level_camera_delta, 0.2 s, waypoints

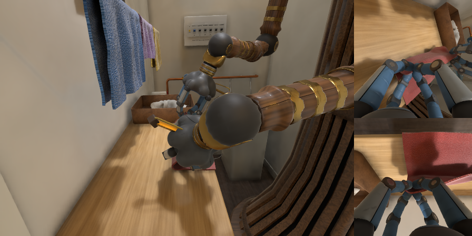R 21 248 659, -45 89 2, -65 -31 -70, 6, tips 0 -14 177, 13 -3 176, -3 11 175, -14 1 176. L 1 281 460, -28 62 73, -41 -77 50, 5, tips 0 13 176, 12 4 175, 0 -12 175, -9 0 174. Base. Camera 1202, -1 36 93, 100 3 0

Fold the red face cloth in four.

R516507500500499508494t500507496i489503493m503491494r511499494 L509504500499500507495t500494496i490497494m500511494r507500496 B500500500
